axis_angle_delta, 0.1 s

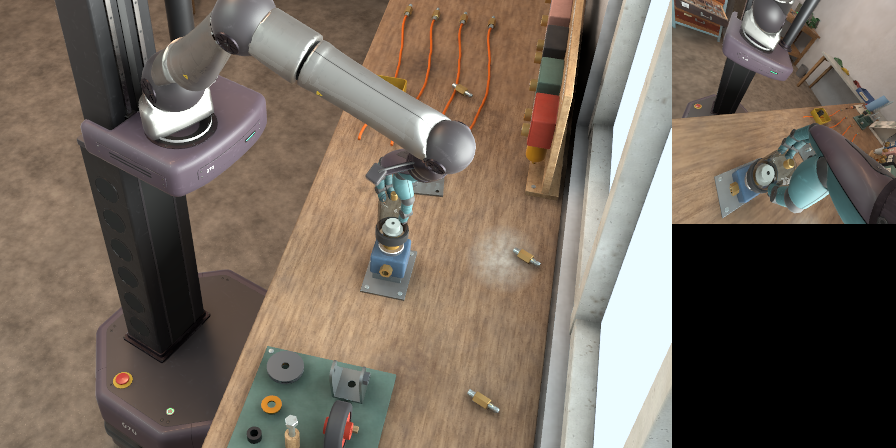R 530 16 169, 0 0 -100, -85 52 0, 44, tips 15 17 124, 24 77 125, 7 76 125, -10 43 56, -22 42 51. Base. Camera 1037 -911 1179, -39 58 -71, 82 57 1

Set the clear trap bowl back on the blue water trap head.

position: 0.0 0.0 -1.9; rotation: 0.00 0.01 1.00 6.5; gripper: 2.9; thumb: 0.2 2.5 -0.6; index: -0.1 -1.6 -0.3; middle: 0.0 -1.0 -0.3; ring: 0.0 0.0 0.0; little: 0.0 0.0 0.0
base: 0.0 0.0 0.0
